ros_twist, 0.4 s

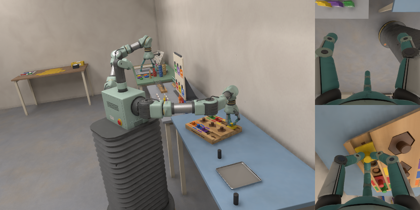R 589 -434 884, 4 -1 -100, -44 90 -3, 16, tips 0 -16 146, 14 8 146, -14 8 146. L 502 316 1216, 0 0 -100, 0 -100 0, 142, tips 0 82 147, 71 -41 147, -71 -41 147. Base. Camera -665 -1255 1648, 56 74 -37, 76 -64 -11

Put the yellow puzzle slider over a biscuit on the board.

right_twist: {linear: {x: 0.004, y: 0.000, z: -0.012}, angular: {x: 0.02, y: 0.06, z: 0.00}}
right_gripper: {position: 0.002}
right_thumb: {thumb_x: 0.000, thumb_y: 0.000, thumb_z: 0.000}
right_index: {index_x: 0.000, index_y: 0.000, index_z: 0.000}
right_middle: {middle_x: 0.000, middle_y: 0.000, middle_z: 0.000}
left_twist: {linear: {x: 0.000, y: 0.000, z: 0.000}, angular: {x: 0.00, y: 0.00, z: 0.00}}
left_gripper: {position: 0.142}
left_thumb: {thumb_x: 0.000, thumb_y: 0.000, thumb_z: 0.000}
left_index: {index_x: 0.000, index_y: 0.000, index_z: 0.000}
left_middle: {middle_x: 0.000, middle_y: 0.000, middle_z: 0.000}
cmd_vel: {linear: {x: 0.000, y: 0.000}, angular: {z: 0.000}}
